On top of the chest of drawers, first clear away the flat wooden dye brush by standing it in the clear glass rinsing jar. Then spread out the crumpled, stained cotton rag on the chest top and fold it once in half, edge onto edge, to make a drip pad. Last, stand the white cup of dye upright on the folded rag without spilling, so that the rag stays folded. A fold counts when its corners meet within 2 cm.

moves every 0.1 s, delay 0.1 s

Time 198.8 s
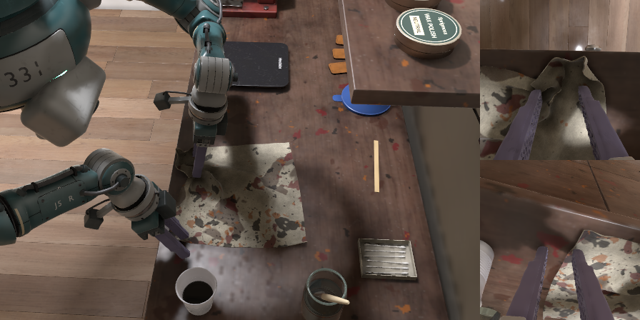C549 R475694367537593504488500599028e410623332 L477694413481598500494499600042e479640468

R501481500 L500480501500500501500e517483503
R500474498 L499472502499500504500e521475505
R499476499 L498474505499499507500e520472508
R500484499 L497482507500498508500e514476509
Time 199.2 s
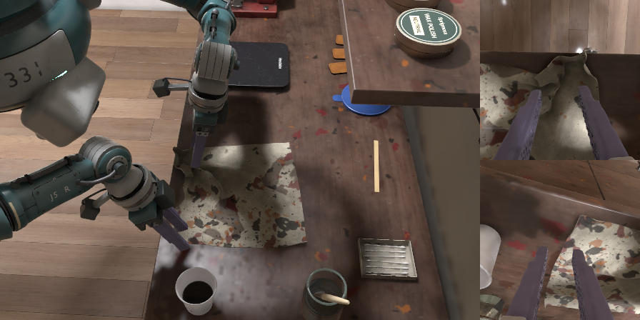C549 R475685366537593504488500599028e410618329 L477684414477597498494500600042e486631470

R500493499 L498491506500499507500e507484507
R500498499 L499496502
hold
hold
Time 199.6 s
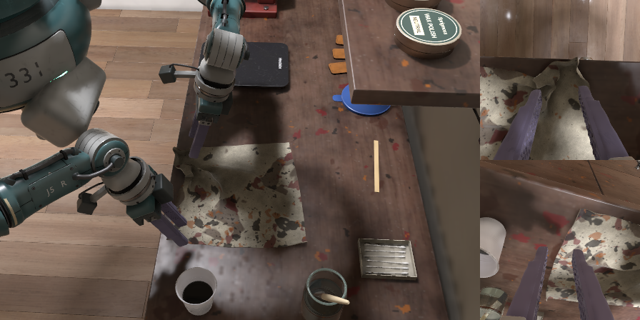C549 R475683366537593504488500599028e410617329 L476682416471596498493500600042e488627472

hold
R497505503500503503497 L495504503500501501497
R494511506500507506500 L489508507500502502500
R491518510500511510500 L483512511500503503500
R489522511500514512500 L480515513500504503500
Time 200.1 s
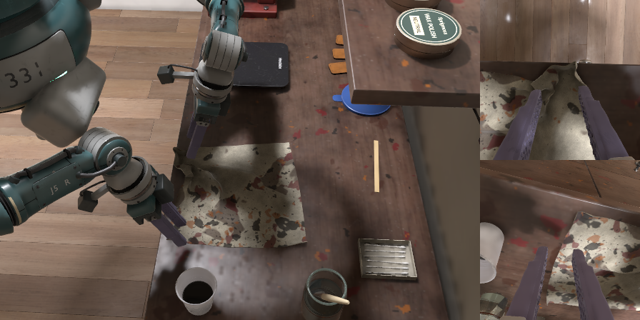C549 R474685367534594503492500600028e412618330 L474683417470595498494500600042e487627473

R490523510500513511500 L482518511500504503497
R492521507500509508500 L486519508500503502500
R495517504 L493518504500502501497
R498512502 L498515502
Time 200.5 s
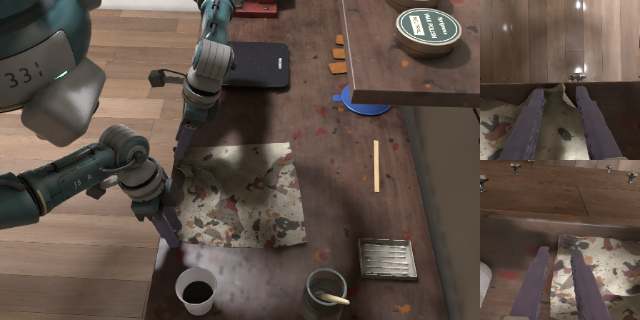C549 R470694371520598498509500600025e416622338 L467690421466594500499500600036e484628476

R500506500500500500500 L500509500500500500497
hold
L500500500500500500497
R500503499500500500497
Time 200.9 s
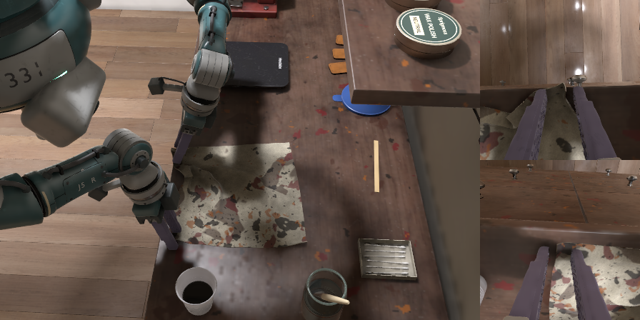C549 R470696371519598498510500600024e416624339 L467694421466594500500500600027e483629476

L500500500500500500497
L500500501
L500500501500500500497
R500503499499500500497
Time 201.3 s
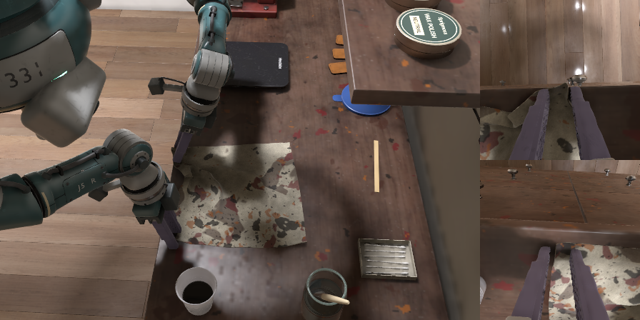C549 R470696372519598499510499600022e416624339 L467694421466594500500500600021e483629476

L500500500500500500497
R500503498499500500497
L500500500500500500497
R499503498499500500497
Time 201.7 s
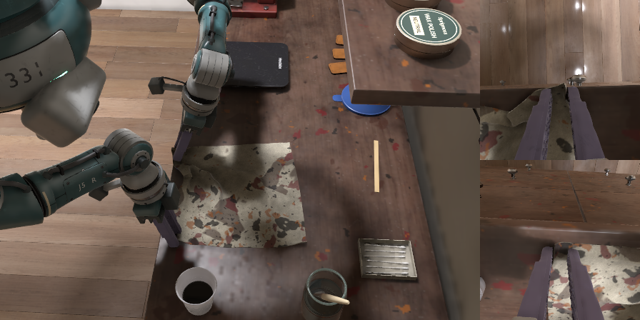C549 R470696372519598499510499600016e416624339 L467694421466594500500500600015e483629476

L500499499500500500497
R499503498499500500497
L499500500500500500497
R499503498499500501497
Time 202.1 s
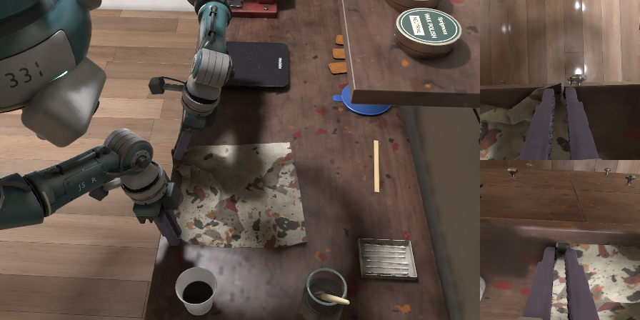C549 R470696372519598499510499600011e416624339 L467694421466594500500500600009e483629476

L500500500500500500497
R499503498499500500497 L500500500
Re501498500 L500500500500500500497
R499503499
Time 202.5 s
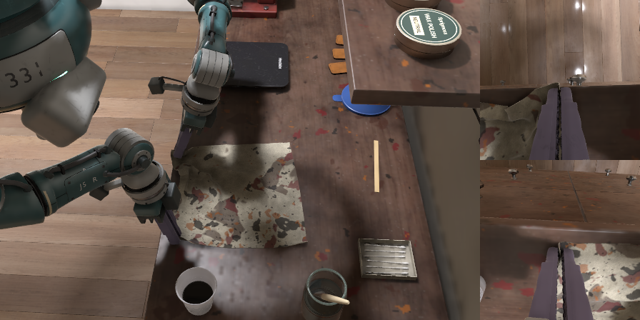C549 R470696371519598498510500600002e416623339 L467694421466594500500500600002e483629476

R500499498 L501497500498500501500
R501494496500499500497 L503492500496500501507
R505484493500497498500 L506484502493501501500
R507477491499496497500 L508480501491501502500
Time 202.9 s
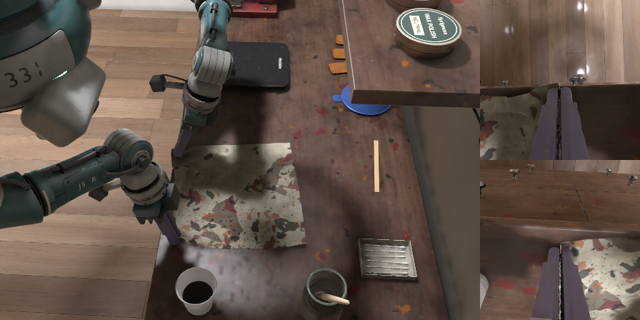C549 R470695371519598498509500600001e416622338 L467693421465594498500502600002e483627477

R506479492499497498507 L508482501492501502500
R504485495500498499500 L506487500494501501500
R502492497 L503493500
hold
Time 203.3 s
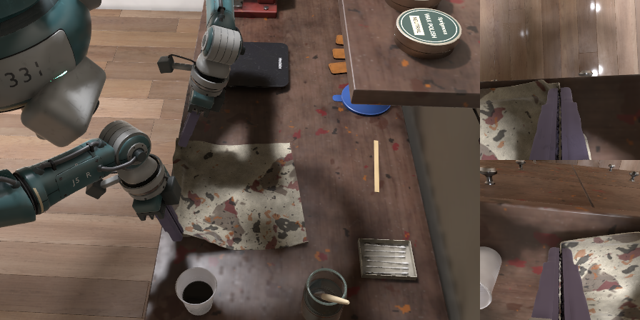C549 R472688368522598499505500600001e416618335 L470686422464592489501513599002e483618482

hold
hold
hold
hold
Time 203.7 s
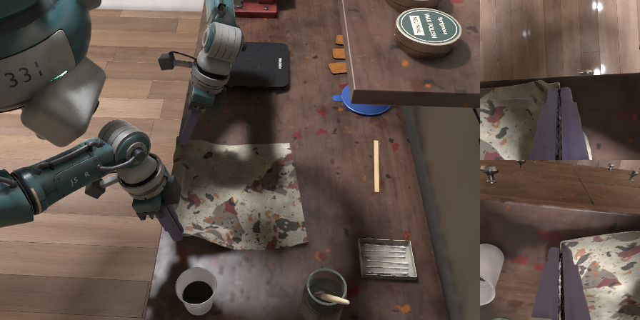C549 R473687368522598499505500600002e416618335 L471685422464592488501513599002e483618483

hold
R501495500500499499500 L501495500497500501500
R503488500500499498500 L504489499493501501500
R505476499500499496500 L508478499488502502500
R507466500499499495500 L512469499484503502500e469512514
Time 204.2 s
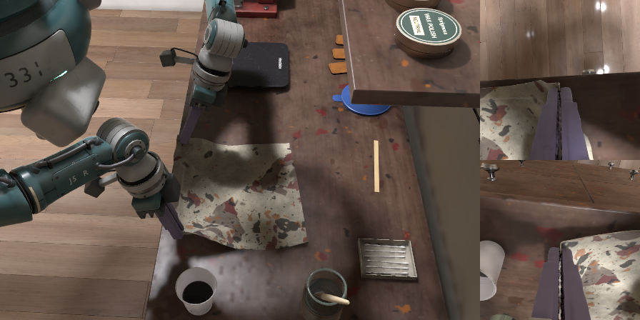C549 R473685368524597499504500600002e416617334 L471683422463591484502518598002e481618484

R508459499499499495500 L514462500482502502500e469514511
R509456499500500494500 L515459500481502502500
R512455499500500494500e500477494 L517457499482501501500
R514459499500500493500e502478497 L519460498484500499500
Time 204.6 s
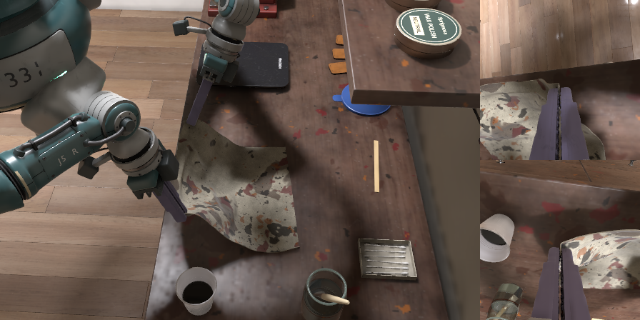C549 R477667367532595499503500600002e416608331 L477667422460583462504543590002e468623489

R516478499499500493500 L521478498490498496500
R518500499500500493500 L521501498496496493500
R520522499500500492500 L522523498503494489500
R521534499500500492500 L522535498507493486500
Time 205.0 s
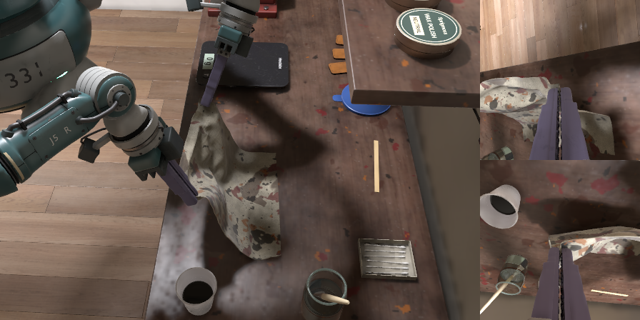C549 R482660367539592499503500600002e417605331 L485660421465580452504553585002e468624489

R520538499499500492500 L521538498509493485500
R520536499499500493500 L520536499509493486500
R515527499500499494500 L515527499508495489500
R510518499500499496500 L510517499505496492500
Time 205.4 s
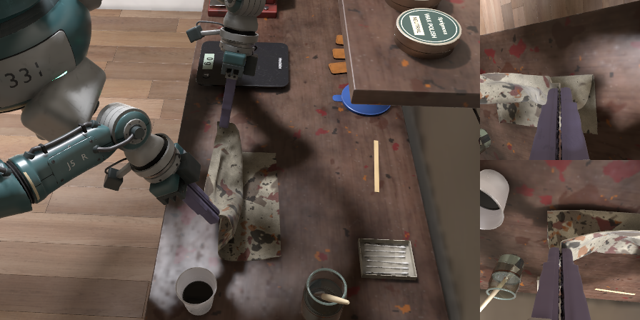C549 R490673367548588498503500600002e417614335 L493674421485590459505542590002e467625488

R505510499 L505508499
hold
hold
hold
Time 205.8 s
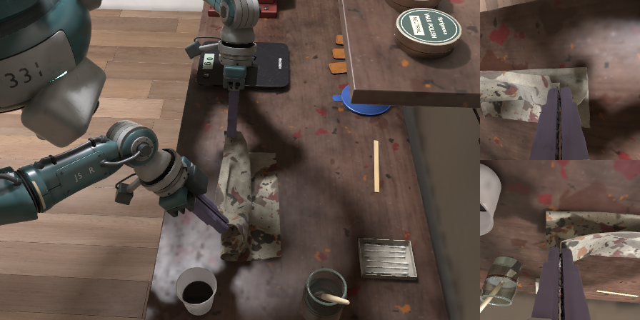C549 R493678366551586499503500600002e417618336 L495679420493592462504538592002e468626488

R499495500 L499495501499501501500
R497488500 L498488501497502502500
R495477501500500502500 L495476500493505505500
R493467501500500503500e502477493 L493465500490507507500
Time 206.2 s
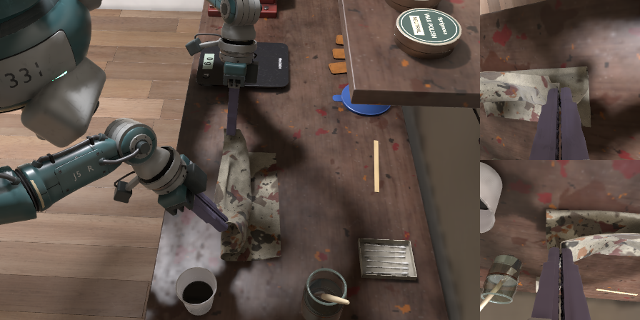C549 R492675366551586499503500600002e417615335 L495676421490591460505541591002e467625489

R492459501500500503500 L491456500487509509500
R489454501500500503500 L489451500486511509500
R487453501500500504500 L487449500486512509500
R485454501500500504500 L485450501487512508500
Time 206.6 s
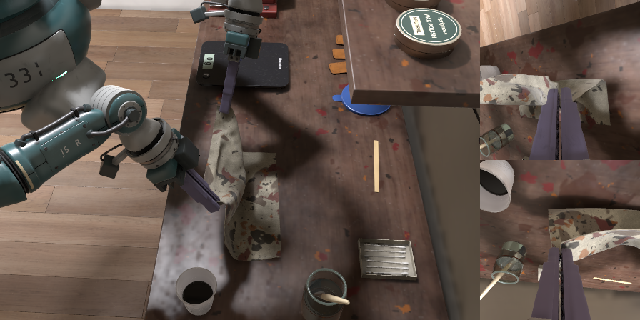C549 R489661367548588499503500600002e417607332 L492661421477583449510555583002e467625489

R484457501500500504500 L484453501488511508500
R485462502500500504500 L484459501489510507500
R489472501 L488470500492508505500
R493483501500500502500 L492481500495506503500
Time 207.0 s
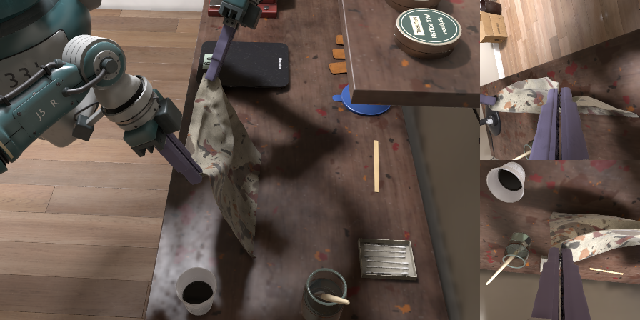C549 R483642367543590499503500600002e417596331 L485641421460569440516570570002e470624488

R496492500 L496491500
R499497500 L498496500499501501500
hold
hold
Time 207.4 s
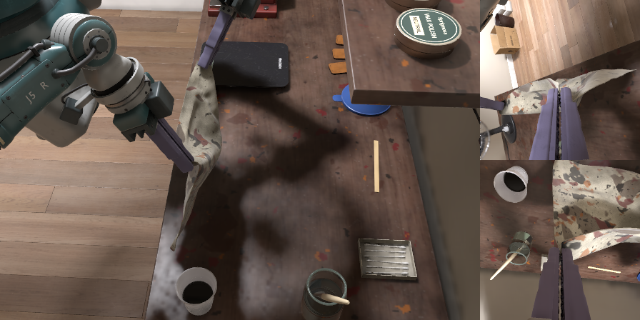C549 R481639367542591498503501600002e416595331 L484637421456566439517572567002e471623488

hold
hold
hold
hold
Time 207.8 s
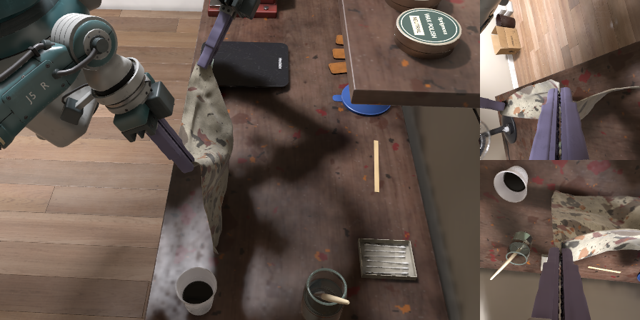C549 R481639367542591498503501600002e416595331 L484637421456566439517572567002e471623488

hold
hold
hold
hold
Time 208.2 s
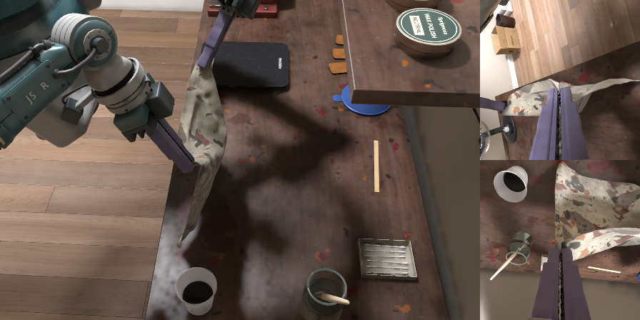C549 R481639367542591498503500600002e416595331 L484637421456566439517572567002e471623488

hold
hold
hold
hold
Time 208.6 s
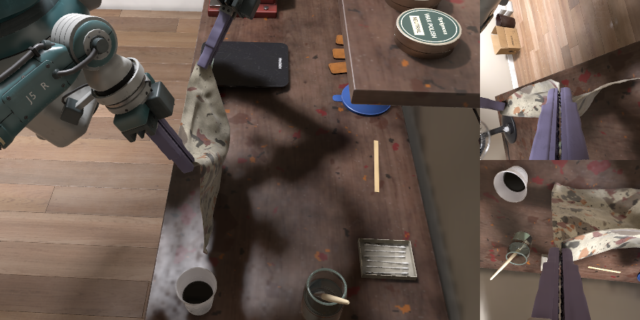C549 R481639367542591498503500600002e416595331 L484637421456566439517572567002e471623488

hold
hold
hold
hold
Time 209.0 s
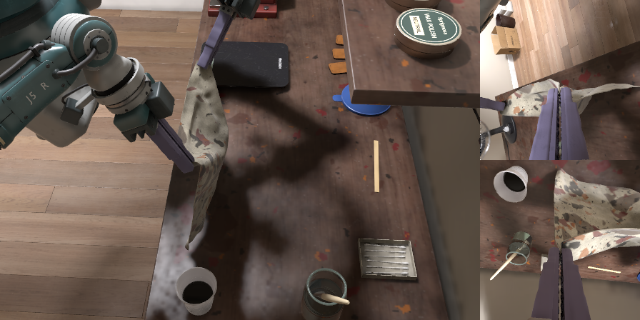C549 R481639367542591498503500600002e416595331 L484637421456566439517572567002e471623488

hold
hold
hold
hold
